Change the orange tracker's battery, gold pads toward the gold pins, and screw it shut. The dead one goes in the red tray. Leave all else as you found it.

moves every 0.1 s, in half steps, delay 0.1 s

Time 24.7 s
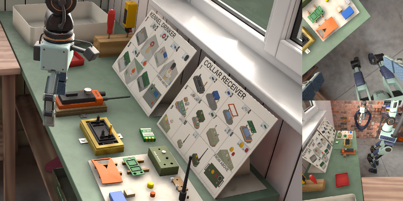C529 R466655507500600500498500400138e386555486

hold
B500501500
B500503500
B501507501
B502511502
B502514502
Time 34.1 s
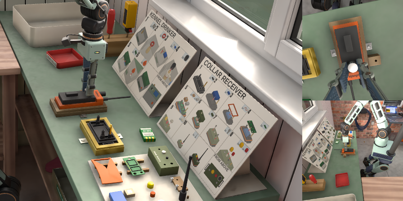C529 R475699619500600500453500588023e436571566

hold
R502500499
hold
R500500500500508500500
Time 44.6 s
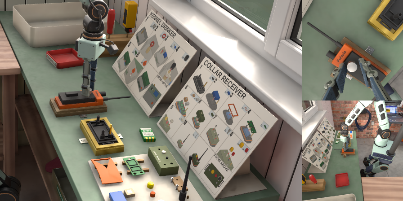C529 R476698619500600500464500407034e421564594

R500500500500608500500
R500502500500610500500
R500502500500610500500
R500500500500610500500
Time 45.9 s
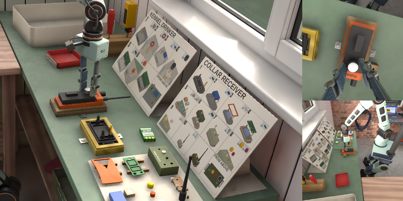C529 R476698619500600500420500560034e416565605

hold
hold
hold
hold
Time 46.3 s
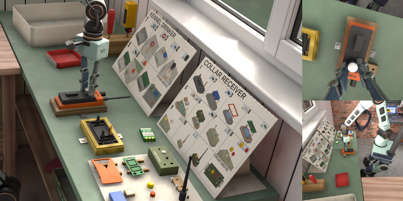C529 R475698619499600500420500560023e416565606

R500500500502474499500
R500500500502430499490
R500500500500400500500
R500500500500392500500
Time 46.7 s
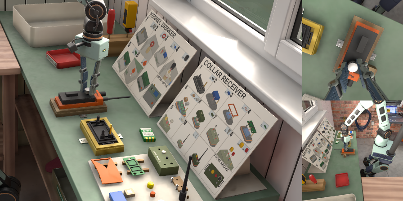C529 R475698619500600500408500539023e417565604

R500500500500390500500
R500500500500388500500
R500500500502388499500
R500500500502390499500
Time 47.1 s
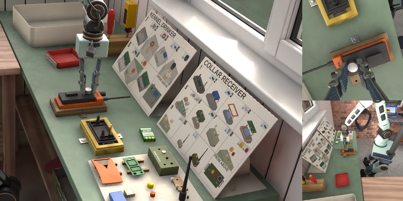C529 R475698619500600500409500459023e419564599

R500500500500390500500
R500500500502390499500
R500500500502390499500
R499500498500390500500
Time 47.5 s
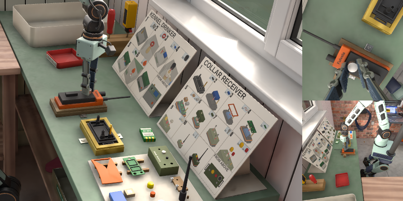C529 R476698619500600500480500402023e422564593

R499500498500390500500
R499500498500390500500
R499500498500390500500
R499500498500390500500
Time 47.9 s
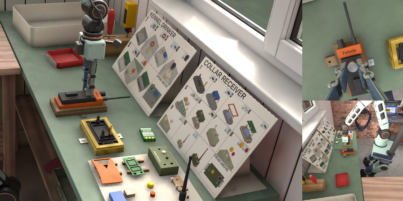C529 R475698619500600500551500414023e423564590

R501500497500390500500
R501500497500390500500
R501500497500390500500
R501500497500390500500
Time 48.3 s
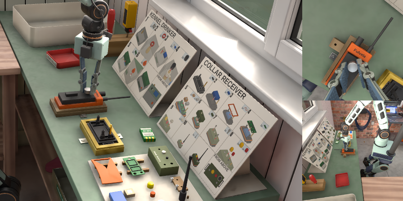C529 R475698619500600500598500479023e426565585

R501500497499392498500
R502500499499392498500
R502500499499388498500e519510468
R503500498500390500500
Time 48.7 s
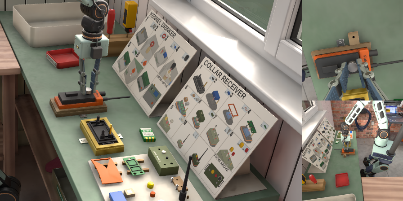C529 R475698619500600500581500558023e428566579

R503500498500390500500
R503500498500390500500
R502500499500390500500
R502500499500390500500
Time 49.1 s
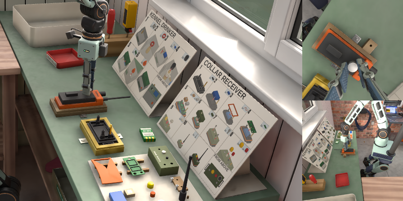C529 R475698619500600500511500599023e432568572

R502500499500416500500
R502500499500460500500
hold
hold
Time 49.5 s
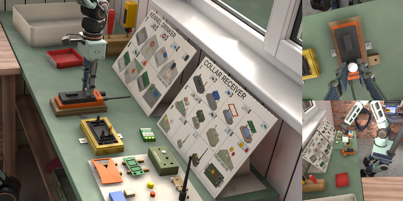C529 R475698619500600500453500588023e436571566

R502500499500500500511
hold
hold
hold
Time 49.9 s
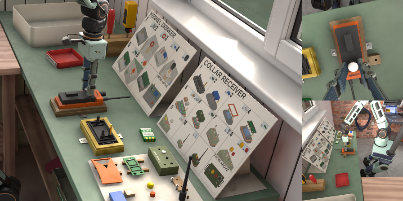C529 R476698619500600500453500588033e436571566

R500500500500508500500
R500500500500546500500
R498498501500588500500
R498498501500606500500
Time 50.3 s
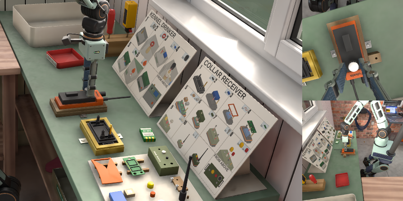C529 R476698619500600500475500597034e434569569

R500498500498612501500
R500500500498610501500
R501500502500610500500
R500500500500610500500
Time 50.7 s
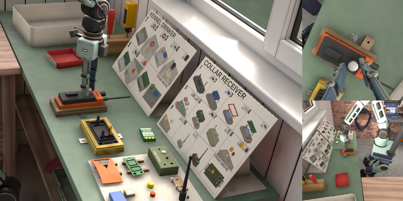C529 R475698619500600500546500589034e431567575

R500500500500610500500
R500500500500610500500
R500500500500610500500
R497500499500612500500
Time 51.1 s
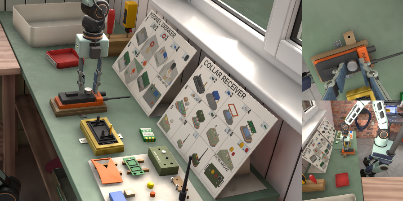C529 R476698619500600500599500515034e427565582

R498500501500610500500
R500500500500608500500
R500500500499610503500
R500500500499612503500
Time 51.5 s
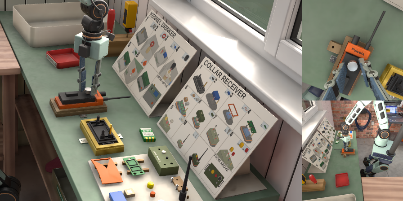C529 R475698619501600500584500446034e424564586

R500500500500610500500
R500500500499610498500
R500500500500610500500
R500500500500610500500
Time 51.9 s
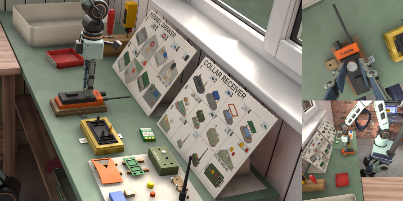C529 R475698619500600500515500401034e422564591

R500500500500610500500
R500500500500608500500
R500500500500610500500
R500500500500610500500
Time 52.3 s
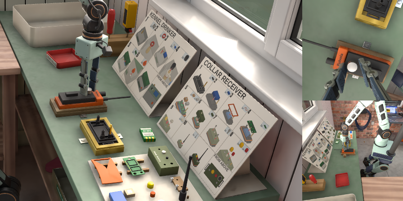C529 R475698619500600500437500422034e420564596

R500502500500610500500
R500502500500610500500
R500500500500610500500
R500500500500610500500
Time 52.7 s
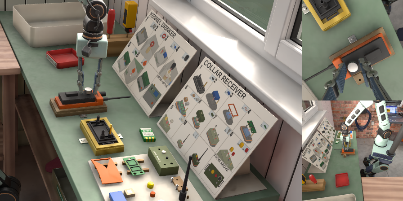C529 R476698619500600500400500494034e418564601

R500500500500604500500
R500500500500564500500
hold
R500500500500502500500
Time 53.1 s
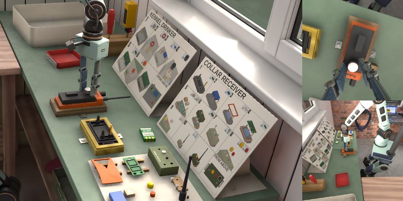C529 R475698619500600500419500559034e416565605

R500500500
R500500500500500500481
hold
hold
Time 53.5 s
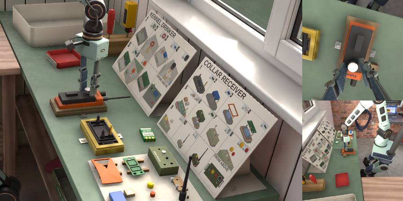C529 R475698619500600500420500560025e416565605

hold
hold
hold
R500500500500492500500
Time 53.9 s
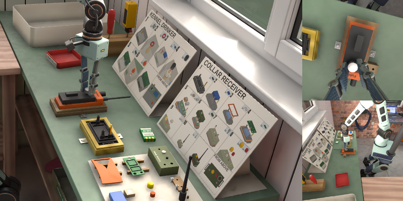C529 R475698619500600500420500560023e416565605

R500500500500454500500
R500500500500412500500
R500500500500392500500
R500500500500390500500
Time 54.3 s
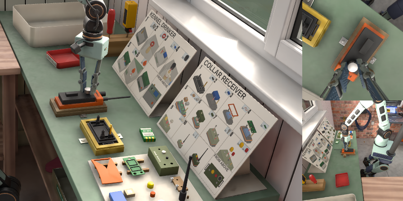C529 R475698619500600500402500520023e417565603

R500500500500390500500
R500500500500390500500
R500500500500390500500
R500500500500388500500
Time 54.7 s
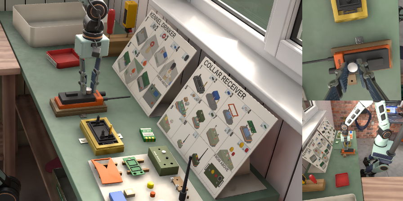C529 R475698619500600500419500441023e419564598

R499500498500388500500
R499500498500390500500
R500500500500390500500
R500500500500390500500
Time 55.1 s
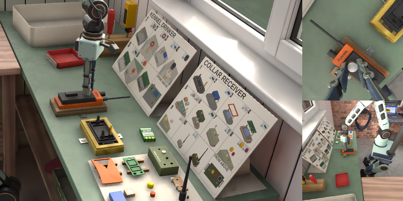C529 R475698619500600500490500400023e421564594

R500500500500390500500
R502500499500390500500
R501500497500390500500
R501500497500390500500
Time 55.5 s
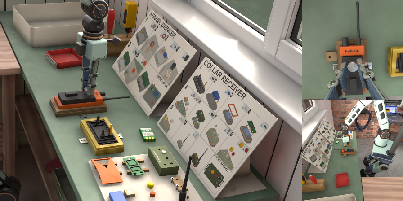C529 R475698619500600500567500426023e424564589

R501500497500390500500
R501498497500390500500
R502498499500390500500
R502498499499390498500
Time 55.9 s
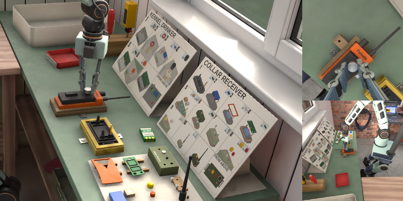C529 R475698619499600500599500511023e427565582

R502498499499390498500
R502498499500390500500
R502496499500392500500
R502496499500390500500
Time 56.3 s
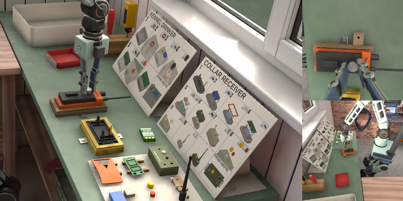C529 R475698619500600500559500581023e429566577

R502498499500390500500
R501498497500390500500
R501496497500390500500
R499496498500396500500
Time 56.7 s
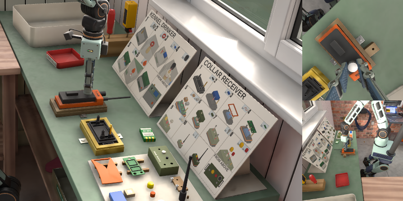C529 R475698619500600500480500598023e433569570

R499498498499436498500
hold
R502498499
hold
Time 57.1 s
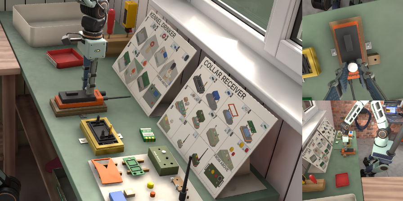C529 R475698619500600500453500588023e434570567

hold
R501502497500500500500
R501504497500500500511
hold
R500502500
